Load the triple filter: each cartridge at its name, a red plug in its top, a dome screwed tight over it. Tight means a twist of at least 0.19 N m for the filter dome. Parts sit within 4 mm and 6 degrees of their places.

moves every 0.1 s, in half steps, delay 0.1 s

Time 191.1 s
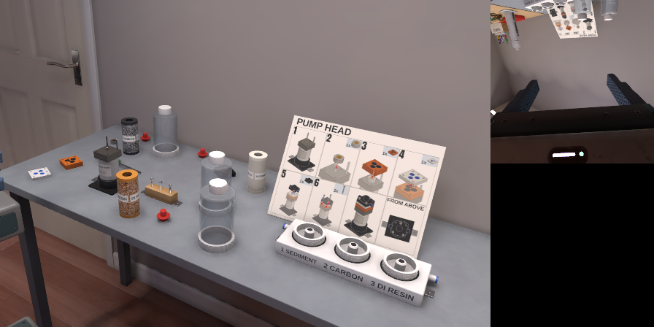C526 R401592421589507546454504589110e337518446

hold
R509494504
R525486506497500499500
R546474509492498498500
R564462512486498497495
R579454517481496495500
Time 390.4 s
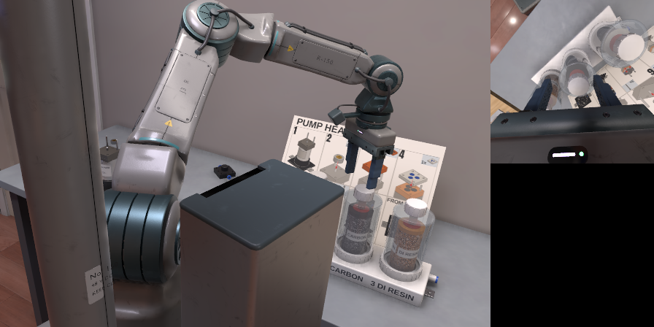C526 R569607462500600502458499591066e482530445

R449456452
R459464460
R468470468
R476476477
R484482486
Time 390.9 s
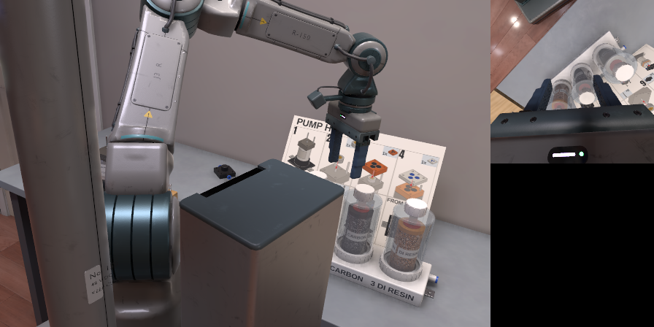C526 R558596451500600502458499591066e471521439

R493490493
hold
R500500500
hold
hold
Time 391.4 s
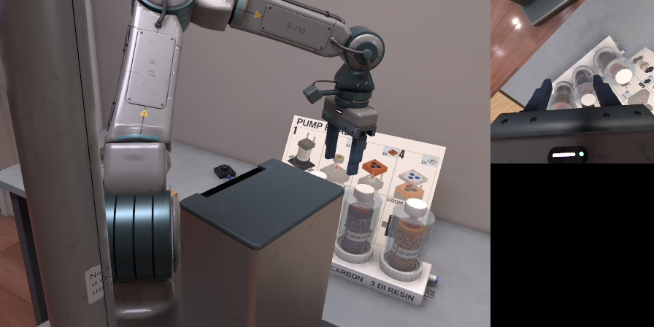C526 R556595450500600501458499591066e470520438

hold
hold
hold
hold
hold
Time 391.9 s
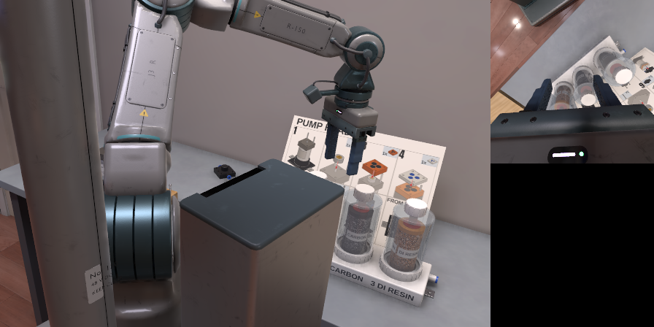C526 R556595450500600501458499591066e470520438

done
